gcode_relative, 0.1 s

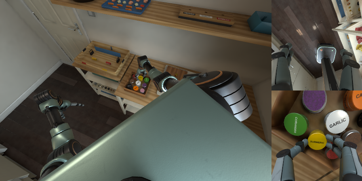R 547 -416 911, 1 1 -100, 21 98 1, 45, tips 0 -31 145, 12 31 146, -12 31 146. L 544 238 1007, 0 0 -100, 0 -100 0, 126, tips 0 75 145, 12 -74 147, -12 -74 147. Base. Camera 107 -38 1684, 39 -28 -88, -58 -82 0

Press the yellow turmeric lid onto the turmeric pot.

T1 G91 G1 X0.3 Y0.4 Z-1.0 A0.0 B0.0 C0.0 S29.7
